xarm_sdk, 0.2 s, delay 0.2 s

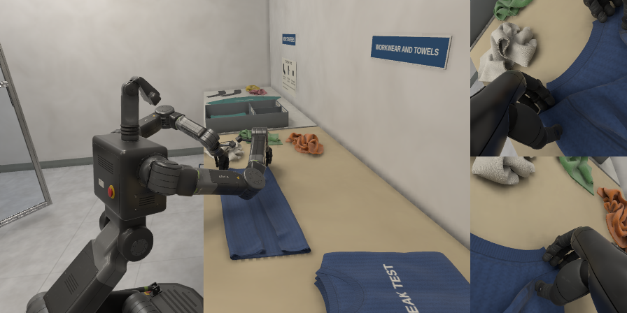R 671 -57 817, -2 -2 -100, 80 60 -3, 31, tips 15 23 124, 21 70 125, 4 70 126, -13 70 122, -28 72 109. L 515 48 817, -3 -2 -100, -87 -50 4, 32, tips 15 -23 124, 21 -70 125, 4 -70 125, -12 -70 121, -28 -72 109. Base. Camera -354 -1066 1458, 60 71 -37, 74 -67 -6
right.set_servo_cartesian([670.8, -57.2, 817.1, -178.1, 0.2, 126.7])
right.set_gripper_position(279)
right.move_thumb(15.1, 23.4, 124.2)
right.move_index(21.0, 69.6, 125.2)
right.move_middle(4.5, 70.2, 125.5)
right.move_ring(-12.7, 70.1, 121.5)
right.move_little(-28.0, 72.1, 109.5)
left.set_servo_cartesian([515.3, 47.8, 816.8, 177.9, -0.1, -60.1])
left.set_gripper_position(279)
left.move_thumb(14.8, -23.1, 124.4)
left.move_index(21.0, -69.6, 125.1)
left.move_middle(3.9, -69.6, 125.3)
left.move_ring(-12.4, -70.2, 121.4)
left.move_little(-27.6, -72.1, 108.8)
base.move(0.0, 0.0, 0.0)

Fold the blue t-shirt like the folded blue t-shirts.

right.set_servo_cartesian([667.8, -59.5, 813.6, -177.9, 0.1, 126.7])
right.set_gripper_position(200)
right.move_thumb(14.9, 27.7, 124.1)
right.move_index(21.1, 65.7, 125.2)
right.move_middle(3.5, 65.2, 125.0)
right.move_ring(-12.7, 65.1, 121.6)
right.move_little(-27.0, 67.1, 109.5)
left.set_servo_cartesian([511.9, 46.1, 813.5, 177.8, 0.0, -60.1])
left.set_gripper_position(192)
left.move_thumb(14.7, -28.2, 124.4)
left.move_index(21.0, -65.6, 125.1)
left.move_middle(3.9, -64.6, 125.3)
left.move_ring(-12.4, -65.2, 121.4)
left.move_little(-27.6, -67.1, 108.8)
